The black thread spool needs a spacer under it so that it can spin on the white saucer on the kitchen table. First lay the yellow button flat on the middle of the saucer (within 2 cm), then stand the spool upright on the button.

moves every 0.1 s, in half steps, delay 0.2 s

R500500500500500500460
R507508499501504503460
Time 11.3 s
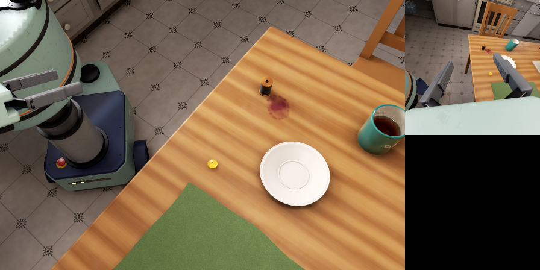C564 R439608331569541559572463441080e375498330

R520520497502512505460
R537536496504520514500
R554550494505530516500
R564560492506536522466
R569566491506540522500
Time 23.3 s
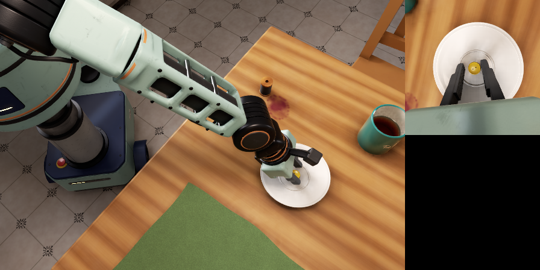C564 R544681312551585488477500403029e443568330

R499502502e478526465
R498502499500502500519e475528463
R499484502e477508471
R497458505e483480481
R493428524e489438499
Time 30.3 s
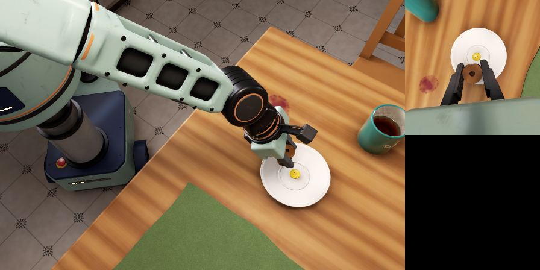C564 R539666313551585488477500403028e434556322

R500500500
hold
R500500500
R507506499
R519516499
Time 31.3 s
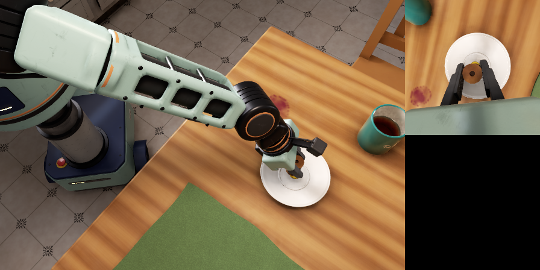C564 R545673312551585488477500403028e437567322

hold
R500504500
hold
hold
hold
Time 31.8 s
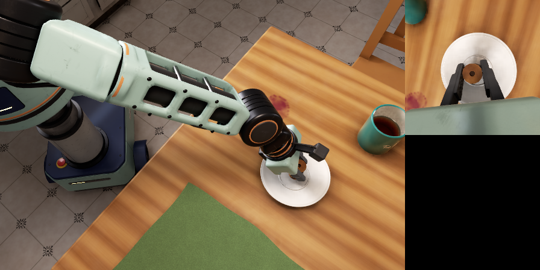C564 R546676312551585488477500403028e438570323

R498502499
R499502502500500500526
hold
hold
hold
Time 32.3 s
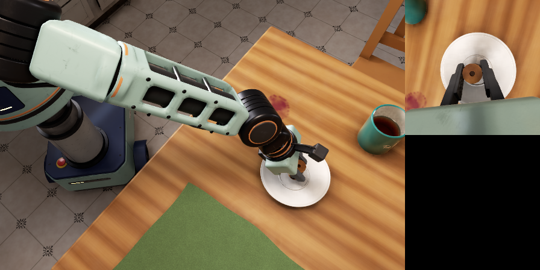C564 R546676312551585488477500403028e438570323

hold
hold
R496490500
R488474500
R477452503
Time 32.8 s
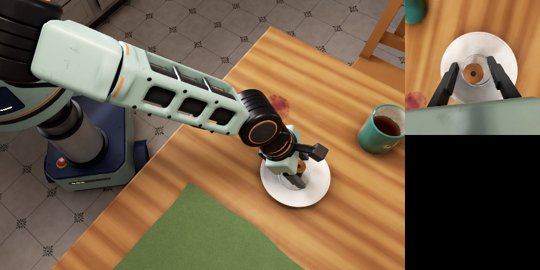C564 R546676312551585488477500403054e438570323

R463430509
R454414513
R444404514
R444410514
R452426512
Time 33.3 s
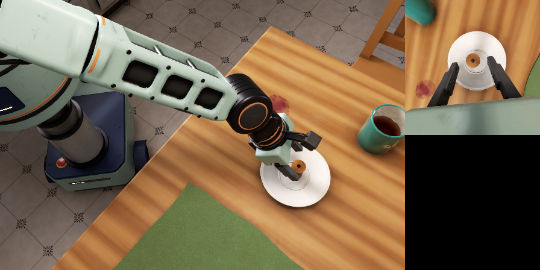C564 R538662314551585488476500403054e433553322

R465450510
R483474506
R494490503
hold
hold
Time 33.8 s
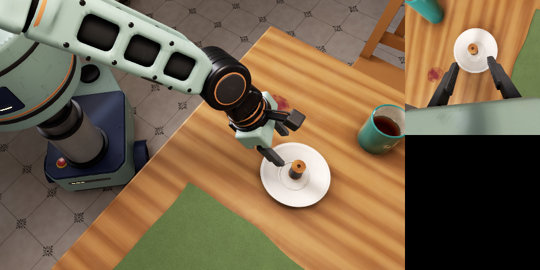C564 R531651316551585488477500403054e427541322

hold
R499498502
hold
R500498500
R499500497
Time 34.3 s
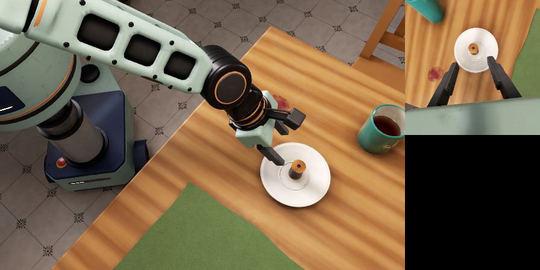C564 R531651316551585488477500403054e427541322

R499500497
hold
hold
R499498502
R500498504
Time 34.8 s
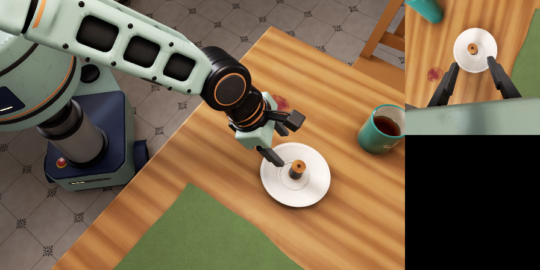C564 R531651315551585488476500403054e427541322

hold
hold
hold
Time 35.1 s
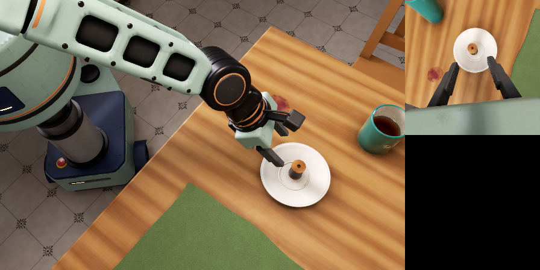C564 R531651316551585488477500403054e427541322

hold
hold
hold
hold
hold
hold
hold
hold
hold
hold
hold
hold
hold
hold
R500500500
hold
R501498503
hold
hold
hold
R498500499
hold
hold
hold
hold
hold
hold
hold
hold
hold
hold
hold
hold
hold
hold
hold
hold
hold
hold
hold
hold
R501498503
hold
hold
hold
hold
hold
hold
hold
hold
hold
hold
hold
hold
hold
hold
hold
hold
hold
hold
hold
hold
hold
hold
hold
hold
hold
hold
hold
hold
hold
hold
R500498500
hold
hold
hold
hold
hold
hold
hold
hold
hold
hold
hold
hold
hold
hold
hold
hold
hold
hold
hold
hold
R498500499
R497500496
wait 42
done
